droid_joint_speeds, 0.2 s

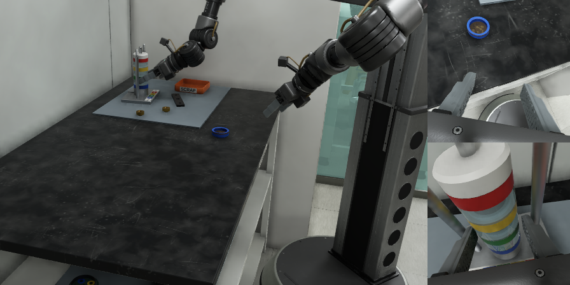R joints 44 63 -116 78 31 -49 -65, 477 -654 865, 68 -54 -50, -62 -78 0, 61. L joints 60 9 -123 111 -9 -46 -103, 298 -92 895, 16 -63 -76, -97 -26 0, 62. Torso joints 900. Base. Camera 1145 935 1348, -49 -78 -39, -86 51 4

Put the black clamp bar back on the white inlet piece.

[-0.08, 0.05, -0.14, 0.33, 0.44, -0.24, -0.29, 0.44, 0.00, 0.00, 0.00, 0.00, 0.01, 0.00, -0.01, 0.44, 0.000, 0.000, 0.000, 0.00]
